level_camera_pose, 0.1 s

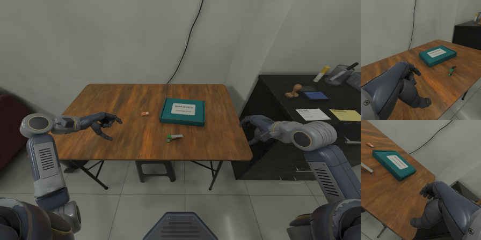R 289 466 339, -12 98 16, -16 -17 97, 70, tips 15 4 124, 21 89 126, 4 89 125, -12 89 121, -28 91 109. L -291 466 358, 52 85 0, -26 15 -95, 47, tips 15 -4 124, 15 -89 125, 7 -43 75, -10 -40 66, -22 -39 60. Base. Head 0 48. Camera 638, 0 74 67, 100 0 0
R572616335488598516484483597070t500500500i500500500m500500500r500500500l500500500 L427616340552585500474515405047t500500500i500500500m500500500r500500500l500500500 B500500500 E500500

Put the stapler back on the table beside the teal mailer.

done
